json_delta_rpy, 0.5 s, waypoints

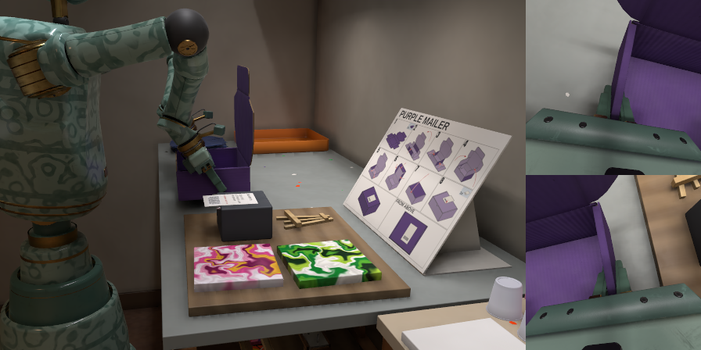R 454 -118 880, 54 -1 -84, -2 -100 0, 9. L 453 132 880, 54 0 -84, -2 -100 -2, 10. Base. Camera 312 -1317 1237, 20 94 -26, 98 -21 1

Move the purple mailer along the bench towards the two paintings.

{"right": {"position": {"x": -0.7, "y": 3.9, "z": 1.3}, "rotation": {"roll": 0.3, "pitch": 0.1, "yaw": 0.6}, "grip": 0.06}, "left": {"position": {"x": 1.1, "y": 0.3, "z": -0.7}, "rotation": {"roll": 0.7, "pitch": -0.1, "yaw": 0.5}, "grip": 0.06}, "base": {"forward": -9.0, "left": -26.6, "turn_left": 0.1}}
